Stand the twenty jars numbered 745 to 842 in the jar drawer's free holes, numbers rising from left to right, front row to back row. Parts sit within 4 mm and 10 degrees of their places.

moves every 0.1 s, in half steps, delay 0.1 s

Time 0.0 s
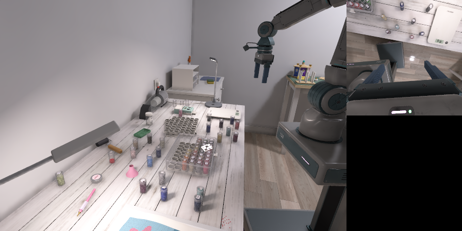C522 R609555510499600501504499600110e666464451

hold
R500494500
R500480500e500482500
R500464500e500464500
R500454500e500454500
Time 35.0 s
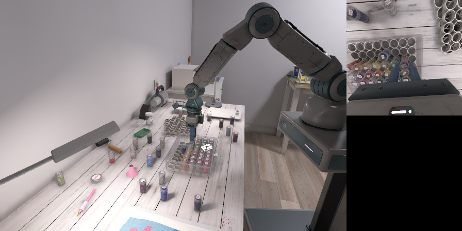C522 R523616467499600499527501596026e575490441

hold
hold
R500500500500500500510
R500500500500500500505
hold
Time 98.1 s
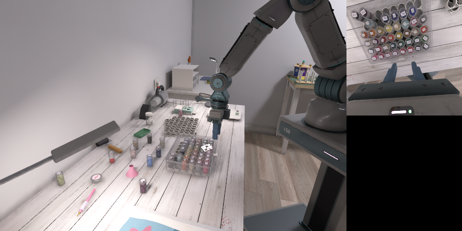C522 R546601442499600500538500593040e595472423

B500500534
B500500517
R500500502 B503500504
R500500504 B512500499
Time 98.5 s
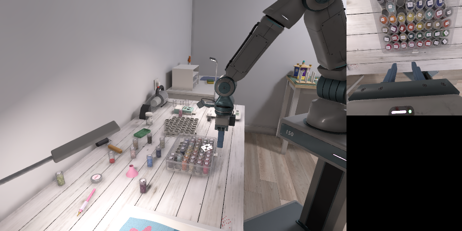C522 R547601429499600500527500596040e598472415

B524500499
B536500500
B547500501
B556500501
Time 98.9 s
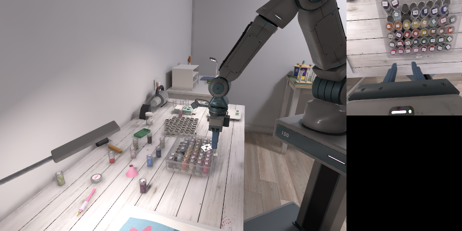C522 R539601426499600500527500596040e589472413

B562500501
B566500501
B568500501
B567500502
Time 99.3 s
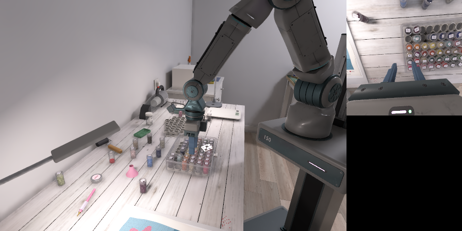C522 R519601418499600500527500596040e566472403

B564500502
B559500501
B552500501
B543500501
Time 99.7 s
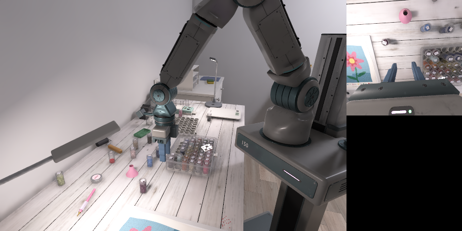C522 R491601406500600500527500596040e541472392

R502498500 B532500501
B521500500
R502498500500500500500
hold
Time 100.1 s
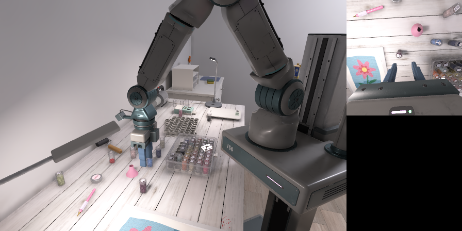C522 R478602400500600500527500596040e528472386

hold
hold
hold
hold
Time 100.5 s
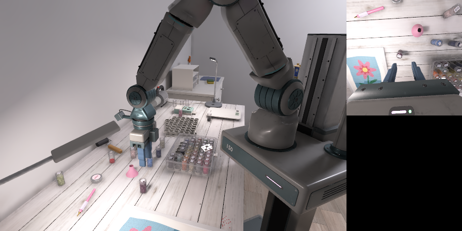C522 R477601399500600500527500596040e528472386

hold
R500480500
R498466496
R492490486
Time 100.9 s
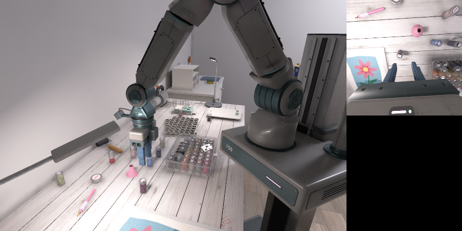C522 R477599399500600500527500596040e529471386

R486534478
R486564482
R494568492
R500552498
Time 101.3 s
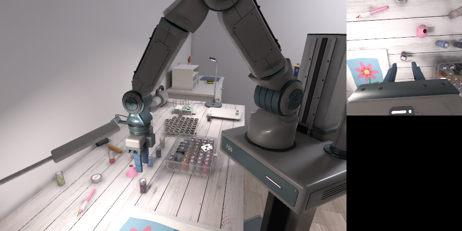C522 R475606396500600500527500596040e525475384

R500534500
R500518500
R500510500
hold
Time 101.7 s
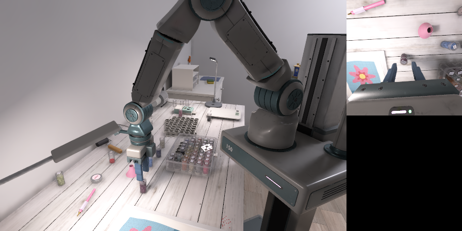C522 R475613396500600500527500596040e520479384

hold
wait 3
R498510502
R496520502
R496524500
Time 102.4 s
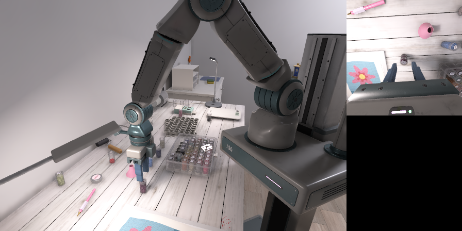C522 R475614396500600500527500596040e519480384

R498520498
R500514500
hold
hold
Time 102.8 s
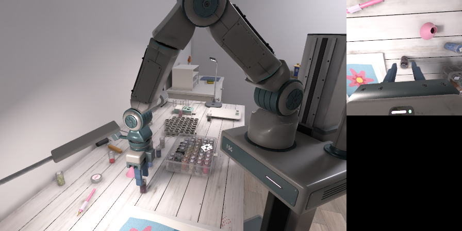C522 R474618396500600500527500596040e516483385

hold
R500502500500500500483
R500502500
hold
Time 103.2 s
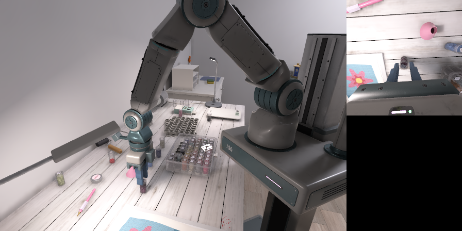C522 R474618396500600500527500596028e516483385

hold
R502490500
R502470500500500500496
R504444506
R512422516
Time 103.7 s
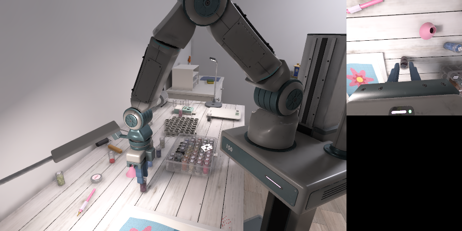C522 R474616396500600500527500596026e518481384

R528422534
R544438556
R555462572
R561484583
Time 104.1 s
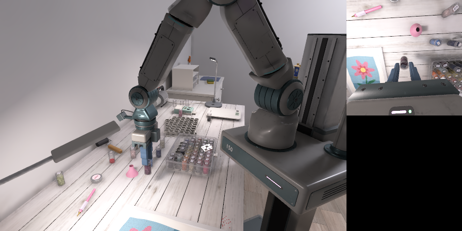C522 R480601403499600500527500596026e529470389

R565496585
R565500585
R565500583
R565502585e514488550
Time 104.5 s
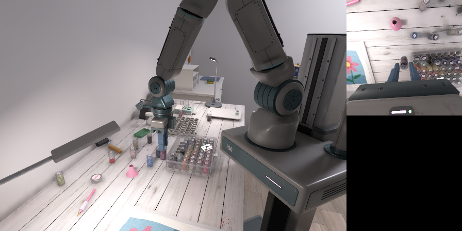C522 R493599420499600500527500596026e534465400

R561504579
R553508568
R540512552
R524514532
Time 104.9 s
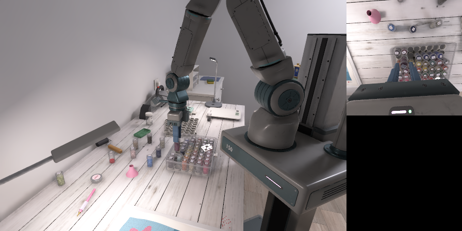C522 R505600437500600500527500596026e536463411

R512514516
R504510506
R502506502
hold
